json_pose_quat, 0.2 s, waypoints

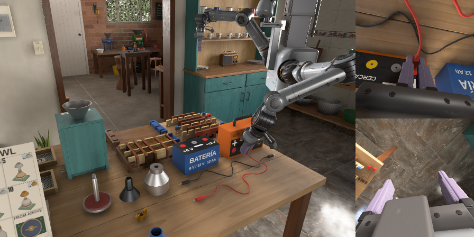R 540 -377 415, 0 0 -100, 0 -100 0, 94. L 294 515 69, 24 -32 -92, 81 59 1, 12. Base. Camera 507 1533 638, 9 -92 -38, -99 -11 1
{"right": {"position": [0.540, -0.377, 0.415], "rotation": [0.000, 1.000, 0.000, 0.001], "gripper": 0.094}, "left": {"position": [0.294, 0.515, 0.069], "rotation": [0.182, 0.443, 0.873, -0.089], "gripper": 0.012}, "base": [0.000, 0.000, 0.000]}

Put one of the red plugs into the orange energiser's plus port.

{"left": {"position": [0.308, 0.512, 0.057], "rotation": [0.180, 0.443, 0.874, -0.087], "gripper": 0.000}}
